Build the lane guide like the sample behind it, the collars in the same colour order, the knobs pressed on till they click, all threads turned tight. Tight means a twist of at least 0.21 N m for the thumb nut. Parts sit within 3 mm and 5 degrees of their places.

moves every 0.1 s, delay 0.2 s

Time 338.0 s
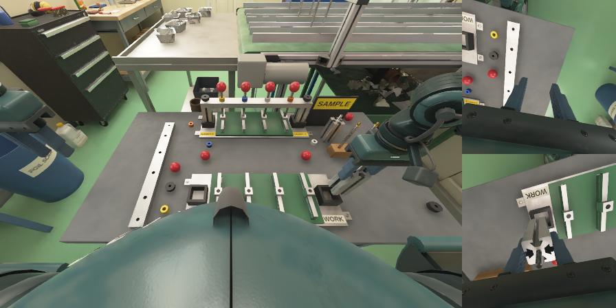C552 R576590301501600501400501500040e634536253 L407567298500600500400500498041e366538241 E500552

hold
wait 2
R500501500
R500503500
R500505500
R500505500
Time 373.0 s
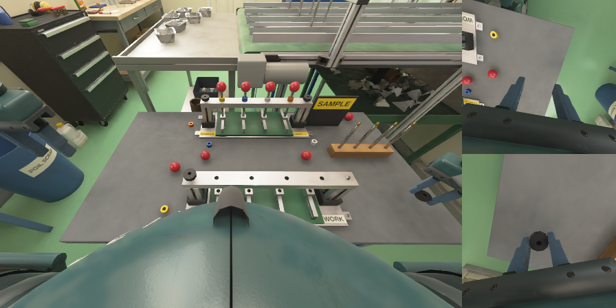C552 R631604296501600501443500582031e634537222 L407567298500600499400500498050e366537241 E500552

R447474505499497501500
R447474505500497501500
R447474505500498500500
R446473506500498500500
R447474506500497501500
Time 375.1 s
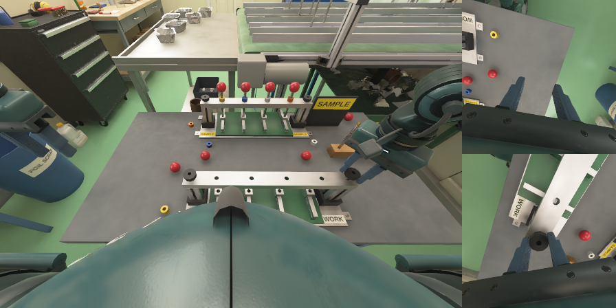C552 R575587300500600501436499577031e634539254 L407567298500600500400500498050e366537241 E500552

hold
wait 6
R500500501500500500518
hold
hold
hold
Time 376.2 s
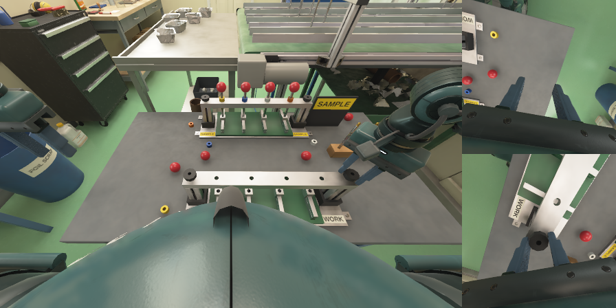C552 R575587300500600501436499577041e634539254 L407567298500600500400500498050e366537241 E500552

hold
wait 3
R500500499499478500497 L512503500500494500496
R500501499499456500500 L526506499500487500500
R500501500500447500500 L539508499500481500500
R500500500500446500500 L548509499500475500500
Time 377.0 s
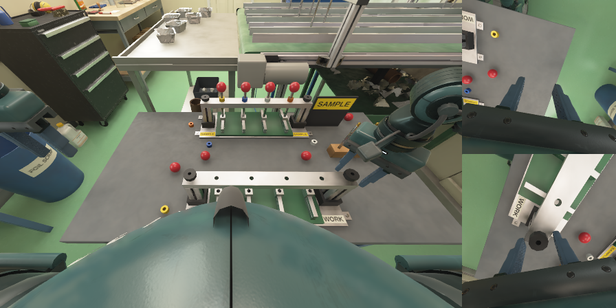C552 R575587300500600501427500569046e634539254 L409568298500600500400500495046e367537242 E500552

R500500500500447500500 L556511498500471500500
R500500500500447500500 L560512498500469500500
R500500500500446500500 L562512498500468499500e526499557
R500500500500450500500 L561511498500468499500e533496557
R500500500500468500500 L561511498500468499500
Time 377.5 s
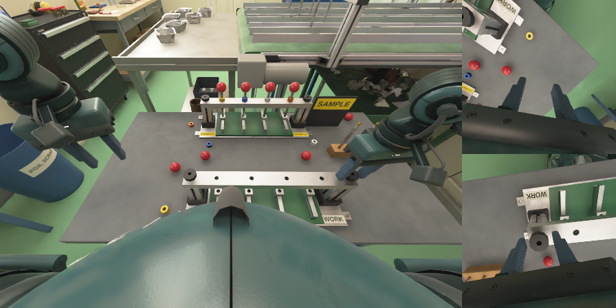C552 R574587300500600501402500478046e634540254 L435573298499600499413499451046e372538264 E500552

R500500500500488500500 L560512498500468499500
L556515498500470500500
L548517499501474500500
L529521500501484499500
L511522500
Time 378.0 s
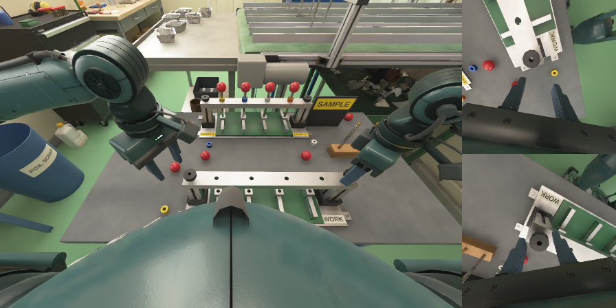C552 R574587300500600501424501435046e634540255 L466580298499600499452499412046e393538293 E500552

L501515500500499499500
hold
hold
hold
hold
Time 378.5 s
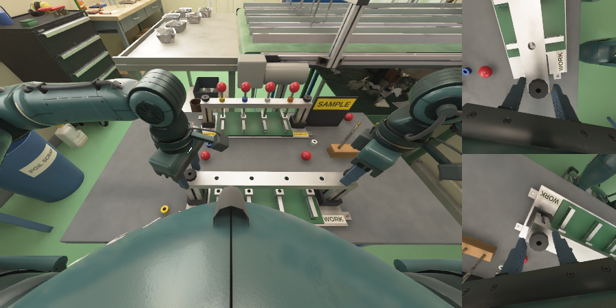C552 R574587300500600501424501436046e634540255 L474588297500600499465499406046e400542298 E500552

hold
R500500500500524500460 L500500501500524500460
R500500500500549500460 L499500501500548500460
R500500500500559500460 L499500501500559500460
R500500500500559500465 L500500500500560500465e500499500
R500500500500561500500e501498501 L500500500500561500500
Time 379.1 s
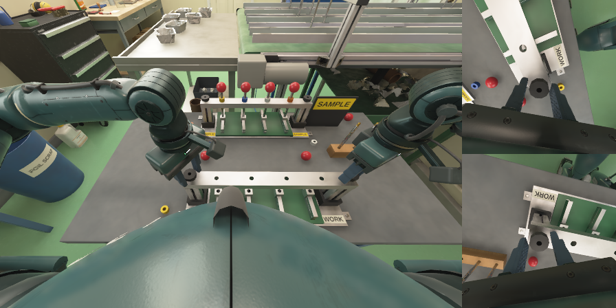C552 R574587300500600501406501465035e634540255 L474588298500600500436500423035e400542298 E500552

R500500500500560500500 L500500500500560500500
R500500501500559500500 L500500500500559500500
R500500501500560500500 L500500500500560501500
R500500500500560500500 L499500500500560500500
R500500500500560500500 L499500500500560500500
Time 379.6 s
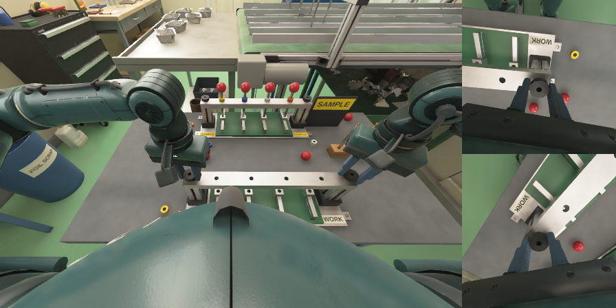C552 R574587300500600500426500567030e634540255 L474588298500600500402500522030e399543298 E500552

R500500500500560499500 L499500500500560501500
R500500501500561499500e500497500 L499500500500561501500e502501502
R500500501500560500500 L499500500500560501500
R500500501500560500500 L499500500500559500500
R500500500500560499500 L499500501500560500500
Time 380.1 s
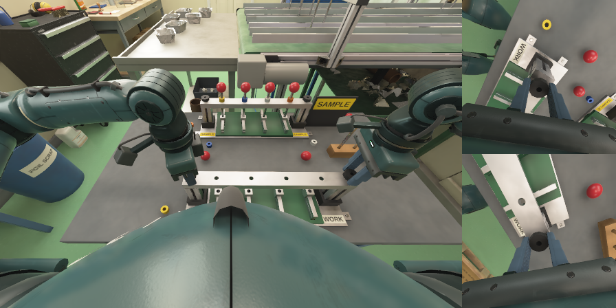C552 R574587300500600500537500593030e634539255 L474588298500600499486501599030e400544298 E500552

R500501500500560499500 L499500501500561501500e501498501
R500501500500560500500 L499500500501560501500
R500501500500560499500 L499500500501560500500
R500501501500561499500 L499500501500560500500
R500501501500560500500e500498500 L500500501500559500500
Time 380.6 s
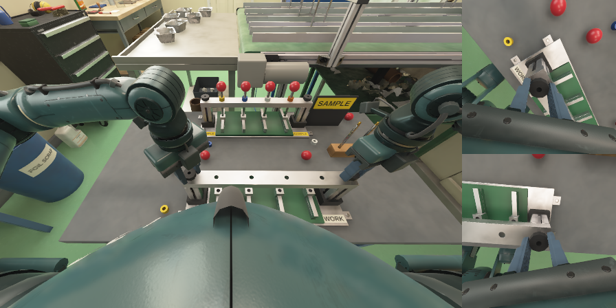C552 R574586300500600500598500521030e634539255 L474587298500600499575501566030e400544298 E500552

R500501501500560499500 L500500501500560500500
R500501500500560499500 L500500500501560500500
R500501500500559500500 L500500500501560500500
R500501500500560500500 L500500501500560500500
R500501500500560500500 L500500501500560500500e500499500
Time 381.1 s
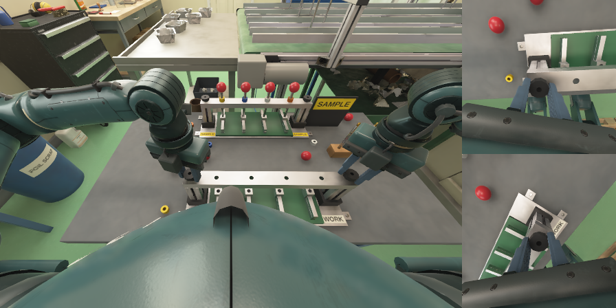C552 R574587300500600500562500422030e634539255 L474588298500600499593500463030e400545298 E500552

R500501500500556500500 L500500501500556500500
R500500500500536500500 L500500500500536500500
hold
L500500500500502500500
hold
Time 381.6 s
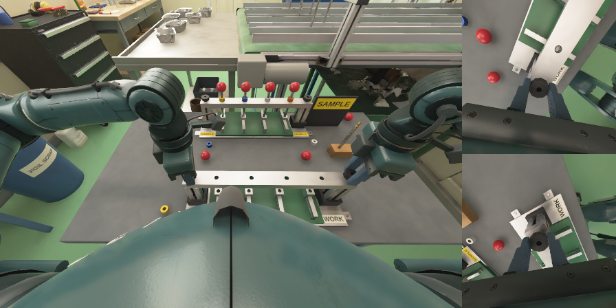C552 R574587300500600501472501404030e634540255 L474588298500600499523499403030e400546298 E500552

R500500501500496500510 L500500500500496500510
R500500501500476500500e500497501 L501500500500476500500
R500500500500454500500 L500500500500454500500
R500500500500443500500 L500501500500443500500
R500501500499440500500 L500501500500440500500
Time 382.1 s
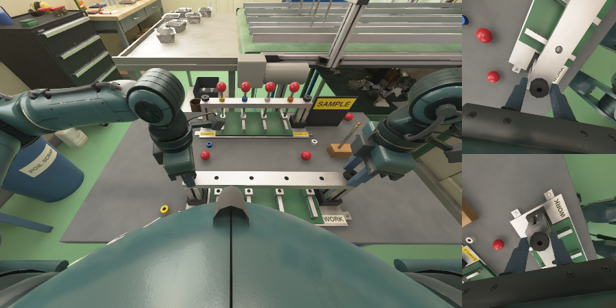C552 R574588300500600501484501401040e634540255 L474588298500600499535499406040e400546298 E500552

R500500500499440500500 L500500500500440500500
R500500499500441501500 L500499500500441500500e499496500
R500500500500440501500 L500500500500440501500
R500500500500440500500 L500500500500440501500
R500500500500440500500e500497500 L500500500500440500500e501500501
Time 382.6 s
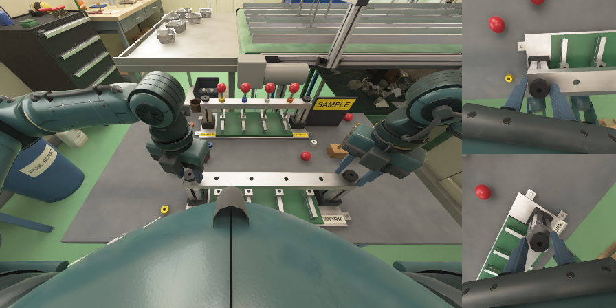C552 R574588300500600500579500438040e634540255 L474589298500600499599500486040e400546298 E500552

R500500500500440501500 L500500500500441500500
R500499500500440501500 L500500500500440500500
R500500500500440500500 L500499500500440500500e500496500
R500500500500441500500e500499500 L500500500500441500500
R500500500500440500500 L500500500500440500500
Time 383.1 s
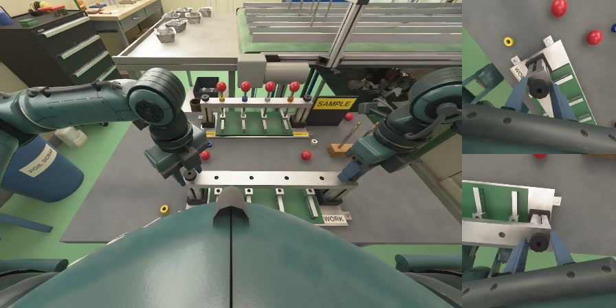C552 R574587300500600500590500543040e634539255 L474588298500600499557501582040e400545298 E500552

R500500500500441501500 L500500500500440500500
R500501500500440501500 L500501500500440500500
R500500500500440500500 L500500500500440500500
R500500500500440500500 L500500500500440500500
R500500500500440500500 L500500500500440500500
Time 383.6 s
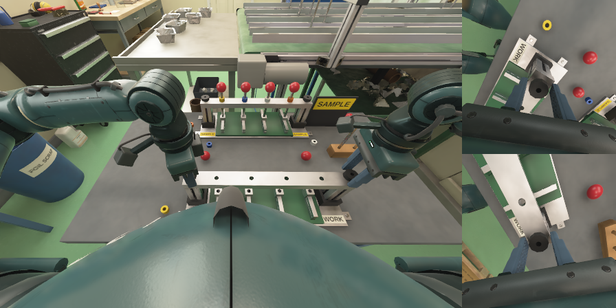C552 R574588300500600500504500600040e634539255 L474588298500600499454500589040e400543298 E500552

R500500500500440501500 L500500500500440500500e500496500
R500500500500441501500 L500500500500441500500
R500500500500440500500 L500500500500440500500
R500500500500440500500e500497500 L500500500500440500500e500500501
R500500500500441500500 L500500500500441500500
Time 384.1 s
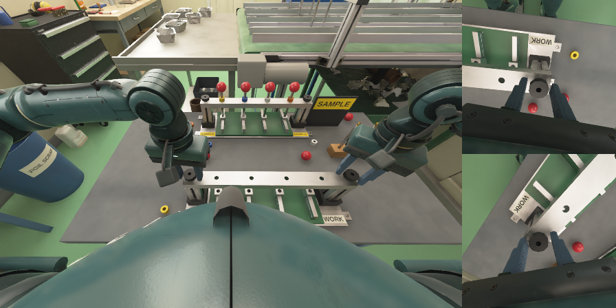C552 R574587300500600500413500549040e634540255 L474588298500600500400500499040e400542298 E500552

R500499500500441500500 L500500500500441500500
R500500500500444500500 L500500500500444500500e500497500
R500500500500464500500 L500500500500464500500
R500500500500487500500
R500500500
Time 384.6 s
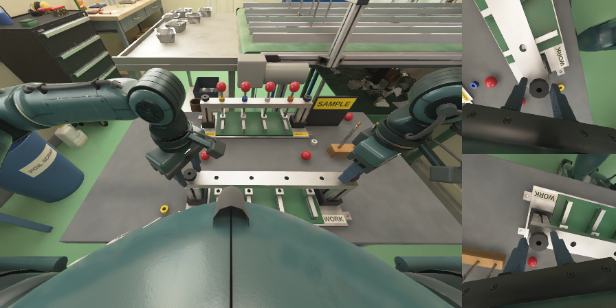C552 R574587300500600500419500441040e634539255 L474587298500600499460499409040e400541298 E500552

L500500500500500500500
hold
R500500500500500500500
R500500500500504500460 L500500500500504500460
R500500500500524500500 L500500500500525500500
R500500500500546500500e500497500 L500500500500547500500
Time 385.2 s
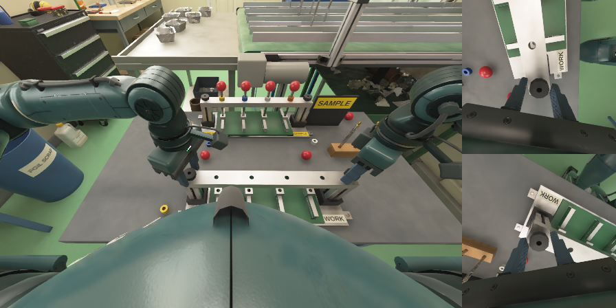C552 R574587300500600500423500437040e634539255 L474587298500600499465499407040e400541298 E500552

R500500500500558500500 L500500500500558500500
R500500500500560500500 L500500500500559500500
R500500500500560500500 L500501500500559500500
R500500500500560500500 L500500500500559500500
R500500500500560500500 L500500500500561500500
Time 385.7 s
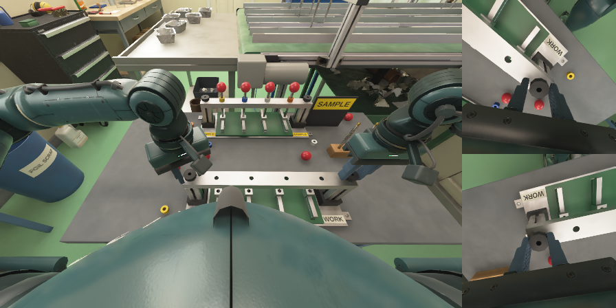C552 R574587300500600500402500520029e634539254 L474588298500600499405499469030e400543298 E500552

R500500500500560500500 L500500500500560500500e500499500
R499500500500559499500 L500500500500559500500
R499500500500559500500e500498502 L499500500500559500500
R500500500500560500500 L499500500500560500500
R500500501500560500500 L499500500500560501500
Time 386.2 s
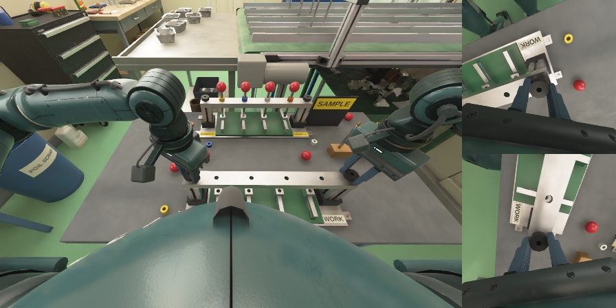C552 R574587300500600501463500593029e634540254 L474588298500600500422500563029e400543298 E500552

R500500501500561500500 L499500500500561501500
R500500501500560500500 L499500500500560501500
R500500501500559500500 L499500500500559501500
R500500501500560500500e500498501 L499500500500559501500
R500500501500560499500 L499500501500559501500
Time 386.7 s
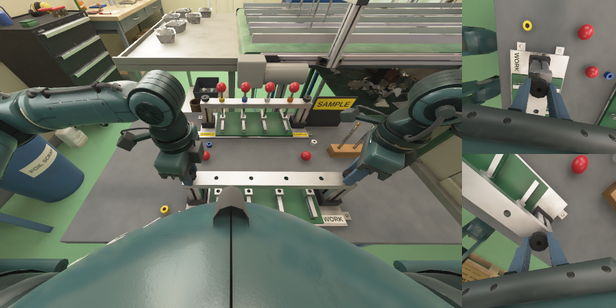C552 R574588300500600500567500575029e634540254 L474588298500600500521500598029e400545298 E500552

R500500501500560500500 L499500501500560500500
R500500501500560500500 L499500501500560500500
R500501501500560499500 L499500500500560501500
R500501501500560499500 L500500501501560501500
R500501500501560500500 L500500501500560500500
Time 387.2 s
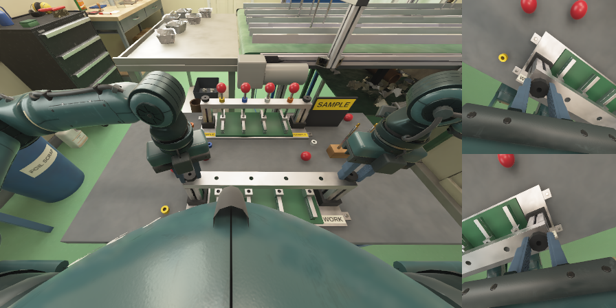C552 R574588300500600500593500464029e634540255 L474589298500600499599500515029e400546298 E500552

R500501500501560500500e500497498 L500500501500560500500e500498501
R500500501500559500500 L500500500501560500500
R501500501500559500500 L500500500501559500500
R501500501500556500500 L500500501500556500500
R501500500500536500500 L500500501500535500500
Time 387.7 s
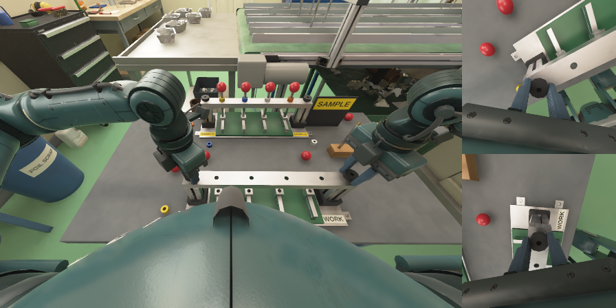C552 R574588300500600500522500402029e634539255 L474588298500600499567500426029e400545298 E500552

L500500500500513500500
R500500500500502500500
hold
hold
R501500501500476500511 L500500500500476500511
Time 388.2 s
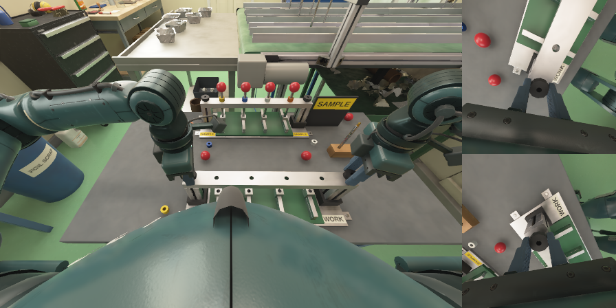C552 R574588300500600500468500405029e634539255 L474588298500600499520499402029e400546298 E500552

R501500501500451500500 L500500500500451500500
R501500500500441500500 L500500501500441500500e501496500
R500500500500440500500 L500500500500440500500
R499500500500440500500e501498500 L500500500500440500500
R499500500500440501500 L500500500500441500500
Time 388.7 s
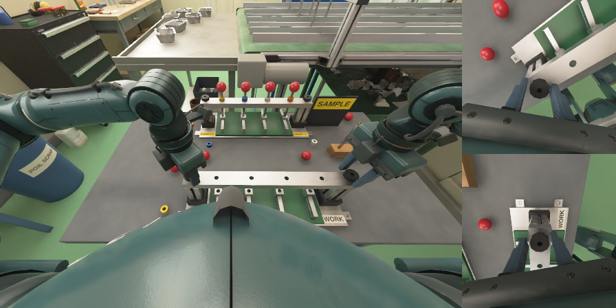C552 R574587300500600500534500406040e634539255 L474588298500600499577500436040e400545298 E500552

R500501500500440501500 L500501500500440501500
R501501500500441500500 L500501500500440501500
R500500500500441500500 L500500500500440500500
R499500499500439500500 L500500500501440500500
R500500500500440500500 L500500500500440500500e499497500
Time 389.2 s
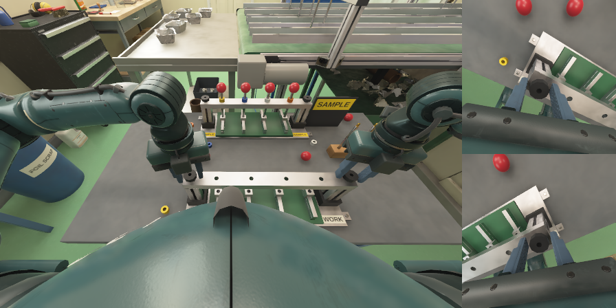C552 R574588300500600500600500498040e634540255 L474589298500600499587501549040e400546298 E500552

R500499500500440500500e500497499 L501500500500440500500e499497501
R500499500500440501500 L500499500500441500500
R500500500500440501500 L500499500500440500500
R500501500500441500500 L500500500500440500500
R500500500500440500500 L500500500500440500500e499496500
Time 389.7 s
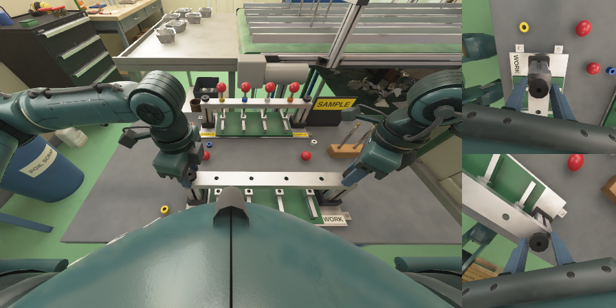C552 R574588300500600500555500583040e634539255 L474589298500600500507500600040e400545298 E500552

R500500500500440500500 L500500500500441500500
R500500500500440500500 L500500500500440500500
R500500500500440500500 L500500500500440500500
R500500500500440500500e501498499 L500500500500440500500
R500500500500441500500 L500500500500440500500
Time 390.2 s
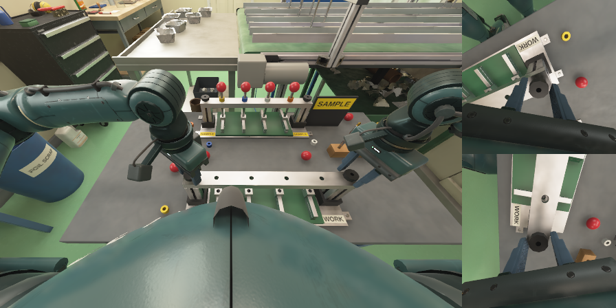C552 R574588300500600501451500587040e634540255 L474588298500600500414500551040e400543298 E500552

R500500500500441500500 L500500500500441500500
R500500500499440500500 L500501500500440500500
R500500500499441500500 L500500500500441500500e499496500
R500500500500441501500e501498500 L500500500500441500500
R500500500500445501500 L500500500500445500500
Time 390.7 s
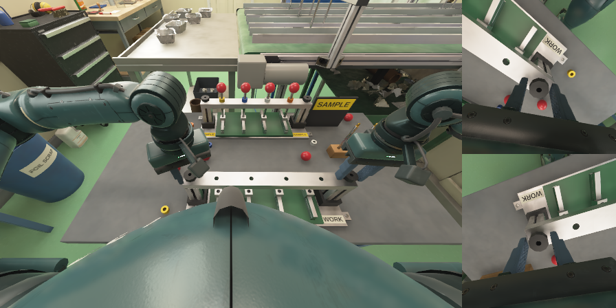C552 R574588300500600500400500496040e634540255 L474589298499600499416499446040e400544298 E500552

R500499500500464500500 L500500500501464500500
R500501500500486500500 L500500500500486500500
hold
L500500500
R500500500500505500460 L500500500500505500460
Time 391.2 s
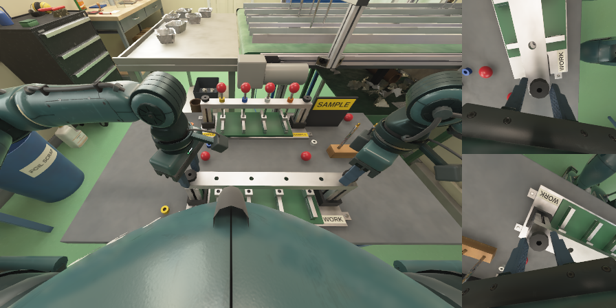C552 R574588300500600500423500436040e634540255 L474589298499600499465499406040e400542298 E500552

R500500500500525500500 L500500500500525500500
R500500500500546500500 L500500500500546500500
R500500500500557499500 L500500500500557500500
R500500500500560499500 L500500500500561500500
R500500500500559500500 L500500500500560500500
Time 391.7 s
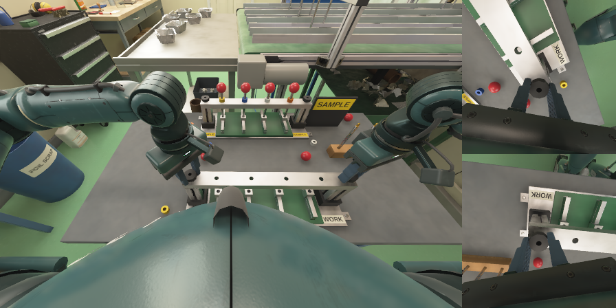C552 R574588300500600500403500477029e634540254 L474589298499600499427499432029e400543298 E500552

R500500500500560500500 L500500500500559500500
R500500500500561500500 L500500500500560500500
R500500500500559500500e500497501 L500500500500559500500e500501501
R500500500500559500500 L500500500500559500500
R500500500499560500500 L499500500499560500500
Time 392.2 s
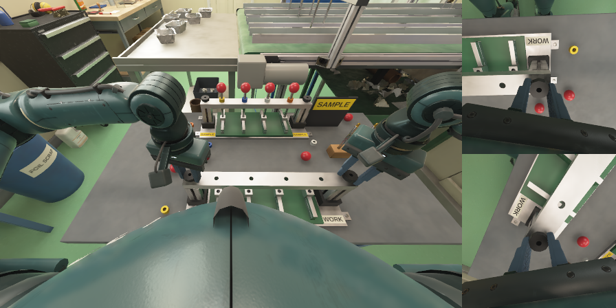C552 R574588300500600501436499576029e634540254 L474589298500600500406500534029e400544298 E500552

R499500501499560500500 L499500500500560501500
R499500500500560500500 L499500500500560501500
R499500500500560500500 L499500500500560500500e499498499
R499500501500560500500 L499500500500560500500
R499500501500559500500 L499500500500559501500
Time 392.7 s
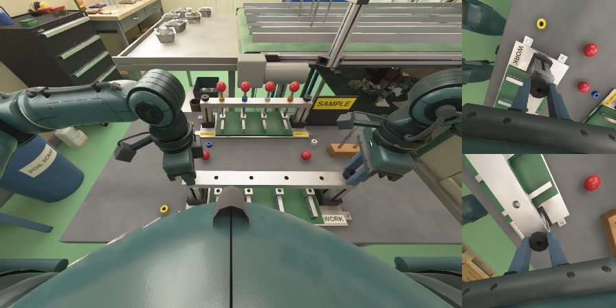C552 R574588300500600501539499592029e634539254 L474588298500600499488501599029e400544298 E500552

R500500501500560500500 L499500500500560501500
R500500501500560500500 L499500500500560501500
R500500501500560500500 L499500500500560500500
R500500501500560500500 L499500501500559500500
R500500501501560500500 L499500501500559501500
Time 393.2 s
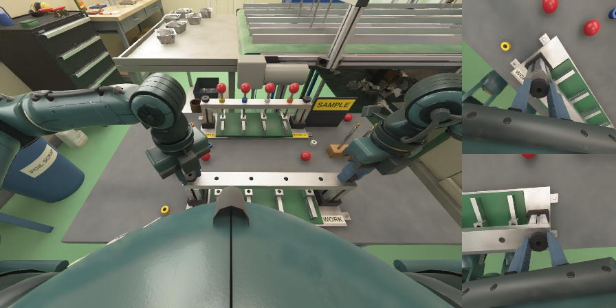C552 R574589300500600500600500507029e634540255 L474590298500600499583500556029e400546298 E500552

R500500501501560500500 L500501500501561500500
R500500501500559500500 L500501500501560500500
R500500501500561500500 L500500501500561500500
R500500501500561500500 L500500501500561500500
R500500501501560500500 L500501500501560500500
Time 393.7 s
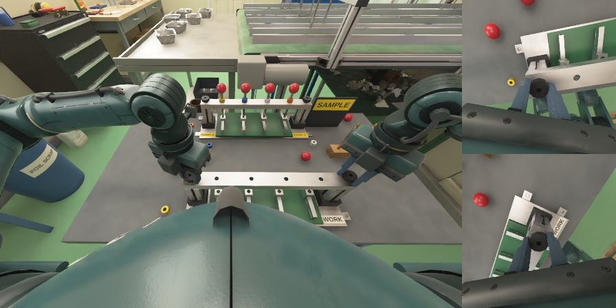C552 R574589300500600500542500409029e634540255 L474590298500600499582500442029e400547298 E500552

R501500501500556500500 L500501500501556500500
R501500501500536500500 L500500501500535500500
L500500501500514500500
hold
hold
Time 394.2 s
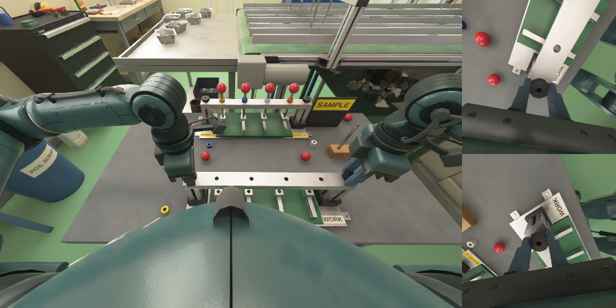C552 R574589300500600500468500405029e634541255 L474590298500600499520499402029e400547298 E500552

R500500500500476500511 L500500500500475500511
R500500500500451500500 L500500500501451500500
R500500500501440500500 L500500500501441500500
R500500500501440500500 L500500500500440500500
R500500500500440500500 L500500500500439500500
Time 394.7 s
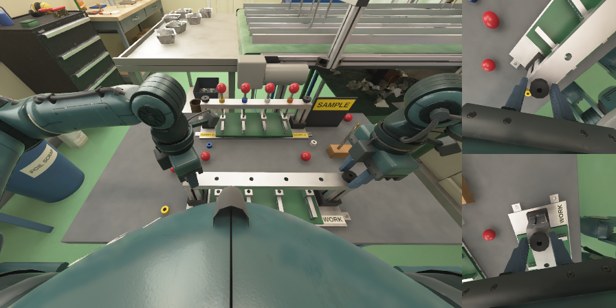C552 R574589300500600500524500403040e634541255 L474590298500600500569500427040e400548298 E500552

R500500500500441500500 L500501500500440500500
R500500500500440500500 L500501500500440500500e500497500
R500500500500440500500 L500500500500440500500
R500500500500440500500 L500499500500440500500
R500500500500440501500 L500500500500441500500
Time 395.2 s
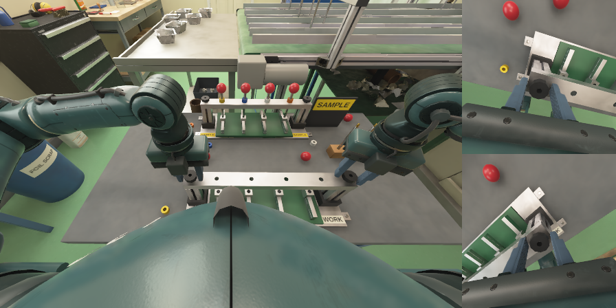C552 R574589300500600500594500466040e634541255 L474590298500600500598500518040e400548298 E500552

R500500500500440500500 L500500500500440500500
R500500500500441500500e501497501 L500500500500440500500
R500500500500440500500 L500500500500440500500
R501500500500440500500 L500500500500440500500e499498500
R500500500500441500500 L500500500500441500500
